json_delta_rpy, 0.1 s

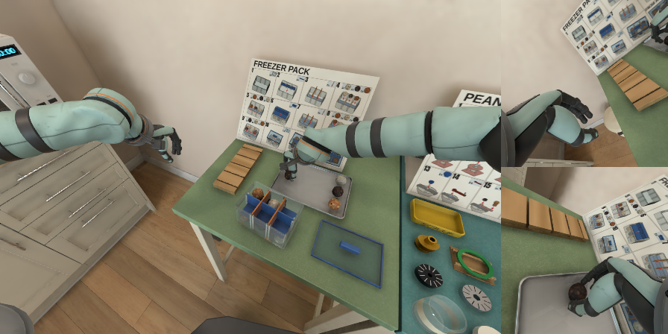R 582 -16 28, -8 -3 -100, 92 39 -9, 20, tips 12 16 105, 13 62 106, 5 37 62. L 483 303 152, 1 0 -100, -100 1 -1, 18, tips 12 -24 105, 20 -54 105, 6 -55 105. Base. Camera 149 18 499, 67 15 -72, 19 -98 -3

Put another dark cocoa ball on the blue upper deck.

{"right": {"position": {"x": 0.4, "y": 0.1, "z": -0.7}, "grip": 0.15, "thumb": {"thumb_x": 0.0, "thumb_y": 1.7, "thumb_z": 0.0}, "index": {"index_x": 0.0, "index_y": -2.8, "index_z": 0.0}}}
